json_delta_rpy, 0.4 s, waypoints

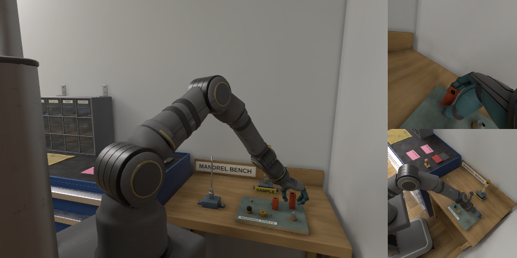R 619 -182 826, 35 11 -93, 31 -95 0, 29, tips 13 18 104, 20 60 105, 5 59 105. Base. Camera -221 -335 1217, 81 56 -17, 56 -83 0

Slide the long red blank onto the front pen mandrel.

{"arm": {"grip": 0.22, "thumb": {"thumb_x": 0.0, "thumb_y": 5.6, "thumb_z": 0.0}, "index": {"index_x": 0.0, "index_y": -6.1, "index_z": 0.0}, "middle": {"middle_x": 0.0, "middle_y": -6.8, "middle_z": 0.3}}}
